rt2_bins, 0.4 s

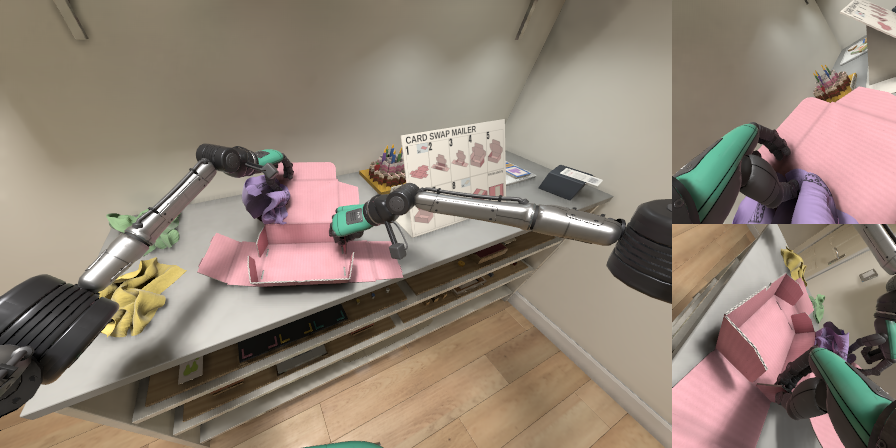R 578 -82 52, 43 -2 -90, 5 100 1, 0, tips 13 40 124, 23 51 124, 5 52 124, -10 43 56, -22 42 51. L 734 81 148, 33 -18 -93, -80 47 -38, 37, tips 15 -21 125, 23 -72 125, 6 -73 125, -10 -40 66, -21 -39 59. Base. Head -6 33. Camera 148 -9 489, 75 -9 -66, -10 -99 1

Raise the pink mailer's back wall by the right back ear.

0 128 128 128 128 128 128 255 128 128 128 128 128 128 128 128 128 128 128 128 128 128 128 119 129 151 130 134 128 159 128 128 128 128 128 128 128 128 128 128 128 128 128 128 128 128 128 128 128 128
